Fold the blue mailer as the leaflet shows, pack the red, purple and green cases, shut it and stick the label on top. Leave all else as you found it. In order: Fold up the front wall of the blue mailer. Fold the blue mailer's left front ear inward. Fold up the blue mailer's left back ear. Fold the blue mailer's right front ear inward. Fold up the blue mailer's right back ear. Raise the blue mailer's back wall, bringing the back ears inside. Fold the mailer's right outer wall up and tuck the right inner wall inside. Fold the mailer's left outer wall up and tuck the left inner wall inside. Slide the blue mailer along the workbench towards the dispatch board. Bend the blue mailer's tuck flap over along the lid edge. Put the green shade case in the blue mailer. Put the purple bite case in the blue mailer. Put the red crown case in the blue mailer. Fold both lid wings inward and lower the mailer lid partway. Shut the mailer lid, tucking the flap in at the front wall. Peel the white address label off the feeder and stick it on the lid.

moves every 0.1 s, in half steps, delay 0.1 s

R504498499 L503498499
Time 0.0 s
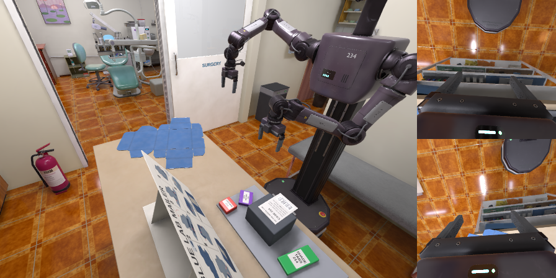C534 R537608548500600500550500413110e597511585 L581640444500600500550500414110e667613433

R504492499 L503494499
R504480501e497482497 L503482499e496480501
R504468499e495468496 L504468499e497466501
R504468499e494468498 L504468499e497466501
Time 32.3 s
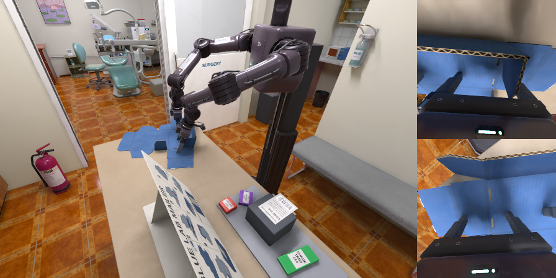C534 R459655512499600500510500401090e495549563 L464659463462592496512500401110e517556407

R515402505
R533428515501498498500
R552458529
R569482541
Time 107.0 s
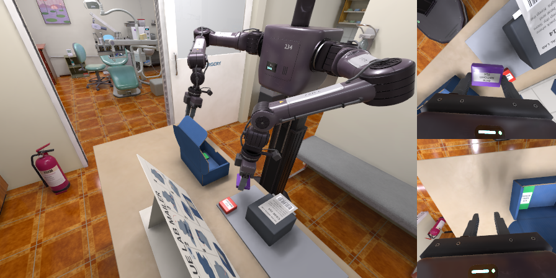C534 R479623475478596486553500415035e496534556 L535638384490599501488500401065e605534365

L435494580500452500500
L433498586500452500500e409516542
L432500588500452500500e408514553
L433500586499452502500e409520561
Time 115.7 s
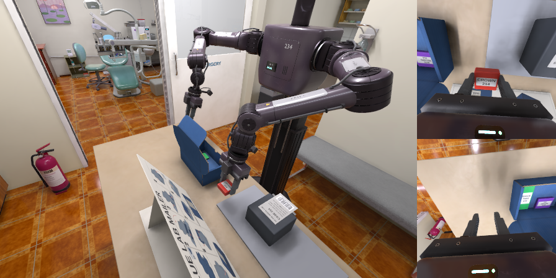C534 R479623475478596486553500415035e496534556 L522638377483598489554500416052e599539367

L473492598500502500500
L471498604
L472502607
L472502607500502500500e430512549
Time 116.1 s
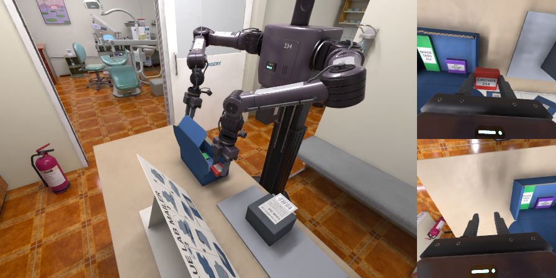C534 R479623475478597486553500415035e496534555 L515637400483598489553500415052e586541374

L472502607e431506553
L473500598
L485500560
hold
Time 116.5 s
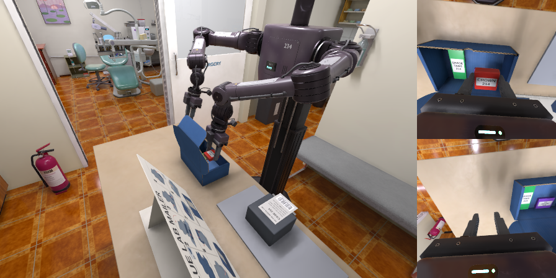C534 R479623475478596486553500415035e496534555 L509638419483598489553499415052e574542384

hold
hold
L503498499
hold
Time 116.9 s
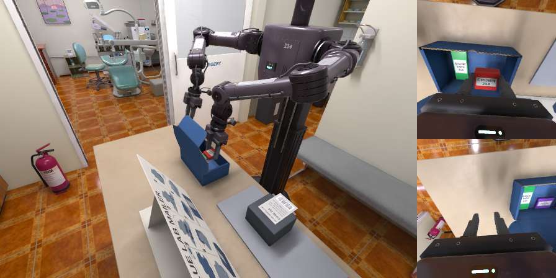C534 R479623475478596486553500415035e496534555 L509638419483598489553500415052e574542384

L501502503
L503528499
L505556497
L505566497499500502500
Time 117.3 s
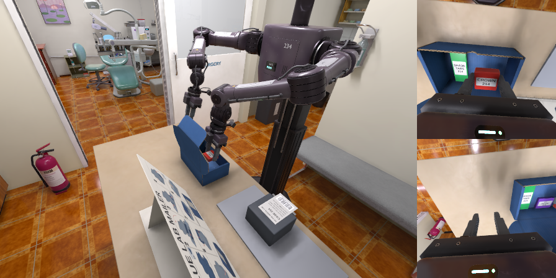C534 R479623475478596486553500415035e496534556 L509642419483598489553500415052e574544384

L503564497
L503548499e493526515
L504532501e491516514
L504524501e492512512
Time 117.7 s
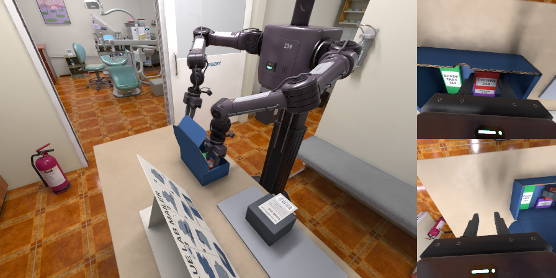C534 R479623475478596486553500415035e496534555 L509656419483598489553500415052e573552387

L504520499500500500510
L503510499500500500509
hold
hold
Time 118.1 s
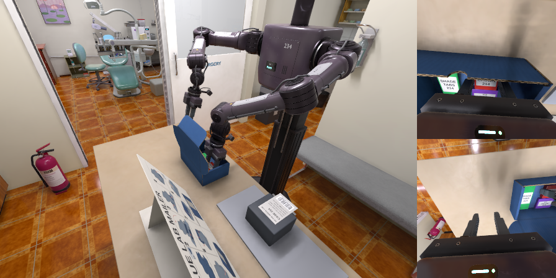C534 R479623475478596486553500415035e496534555 L509659419483598489553500415062e573553388

hold
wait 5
L505498497
hold
hold
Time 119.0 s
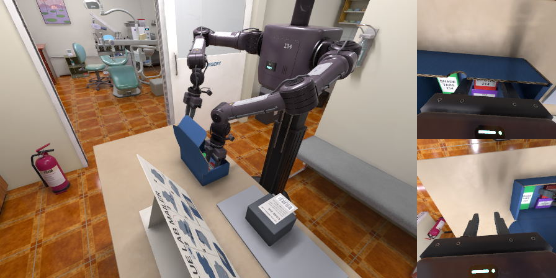C534 R479623475478596486553500415035e496534555 L509659419483598489553500415061e573553388

hold
R501484490503472499510 L508464502
R500468481506444500500 L511428506
R499462477506436500500 L506410502
R500462475506436500500 L501410496500502500500e505452485
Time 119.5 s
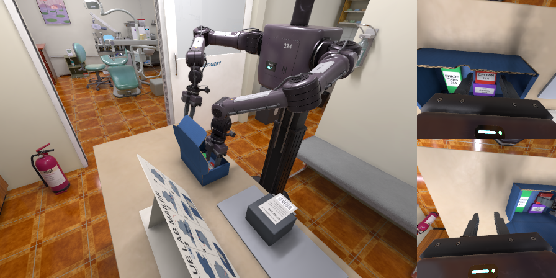C534 R478619473482597483574502433040e495532555 L510648419482598489553500415061e574547384

R499464477506436500500 L502414486499510497500e507450485
R500464479506436500500 L508420473497520495500e514452481
R500464479506436500500e495488484 L523434461496536492500e530454472
R501464477506436500500e496474467 L537448449494552492500e542456461
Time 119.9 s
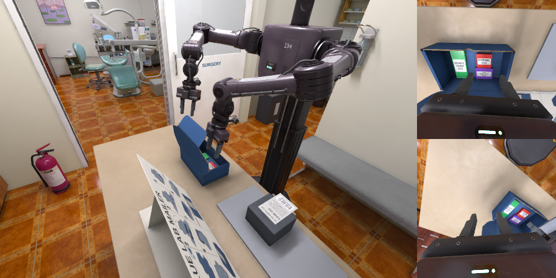C534 R478611468492598481597504477045e495528551 L511630415483598489542498409061e579536379

R499466477506434500500e494466458 L545452443495560490500e549458465
R494466473506436500500 L546452441495562490500
R483478467503444499500 L541454444495562490500
R468488456499450496500 L532454447495562490484
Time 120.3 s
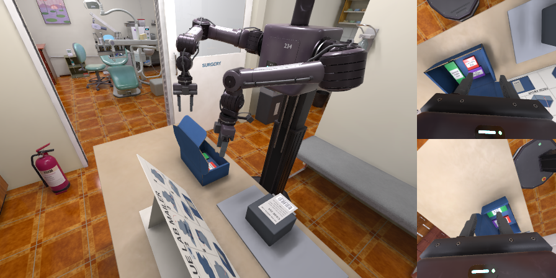C534 R476604462501599484597503526045e494522542 L520619403486599493497492400061e591527371

R449498442495458494500 L519454454499562496500
R440506437494468494500 L509454459504562499500e543474484
R463506459495482496500 L502454461508562501500e530474493
L493456464508560501500
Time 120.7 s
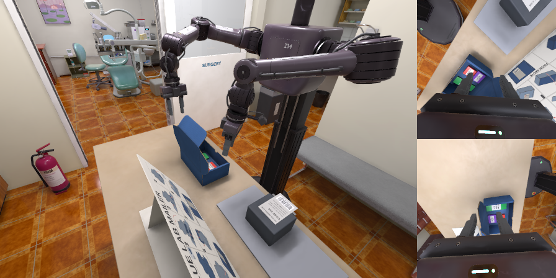C534 R465604449511598483585499552045e493522525 L523609392487599500451494413058e601521368

L476466469508554501500
L455478471510548501500
L429494471510540503500
L416506473510530503500
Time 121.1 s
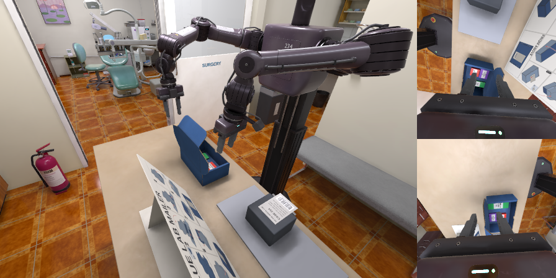C534 R465604449511598482585500553045e493522526 L516603385488598513421499438045e595519371

L446508485506518502500
L482500496
hold
R508494502 L510496501
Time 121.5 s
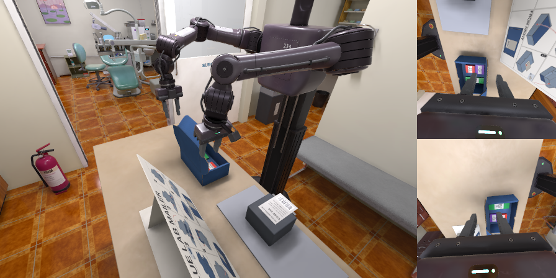C534 R464605448511598482585500553045e493522526 L505604381490598518415501448045e587520375

hold
hold
hold
hold
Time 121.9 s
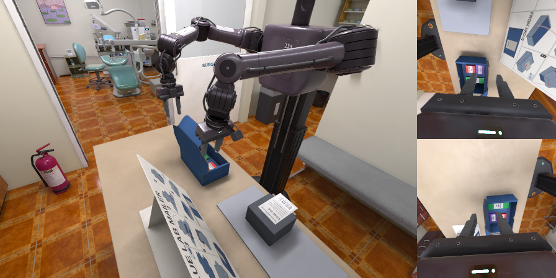C534 R465604448511598482585500553045e493522526 L506604381489598518415500448045e588520375

R504500501 L501500503
R504500501 L503500505
hold
hold
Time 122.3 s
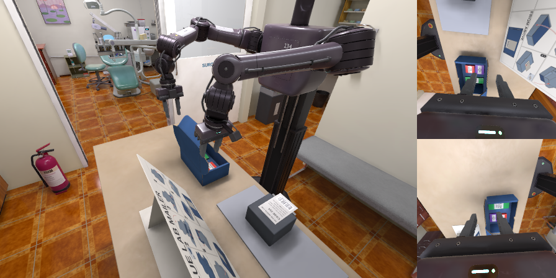C534 R465604448511598482585500553045e493522526 L506604382489598518415500448045e587520375

hold
R505528497500500500485 L500526506500500500485
R511554493 L498554512
R511564491 L496564513e475530511
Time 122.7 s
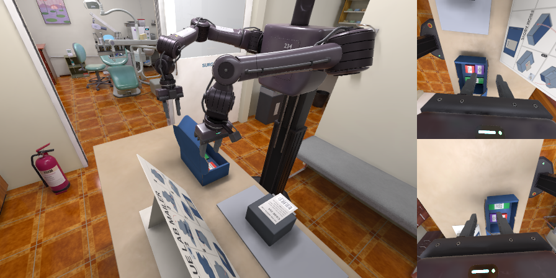C534 R465609448511598482585500553045e493525525 L506609383489598518415500448045e586523375

R507558490 L496558511
R508534494 L499534510500500500461
R506508500500500500462 L503508505
L506498502
